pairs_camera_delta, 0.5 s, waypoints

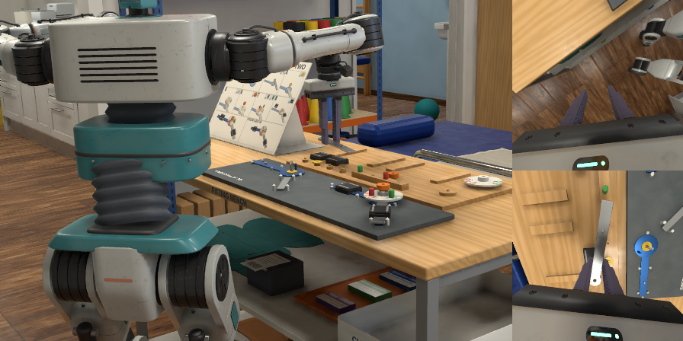R 204 -87 2129, 5 97 25, -94 13 -31, 23. L -385 -145 2151, 4 97 24, 15 23 -96, 50. Base. Camera 522, -4 -97 -24

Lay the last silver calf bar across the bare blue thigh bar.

R: position x=-112 y=+37 z=-122 rotation rx=+0.8 ry=+27.6 rz=+7.6 grip=-23 | L: position x=+0 y=+0 z=+0 rotation rx=+0.0 ry=+0.1 rz=+0.1
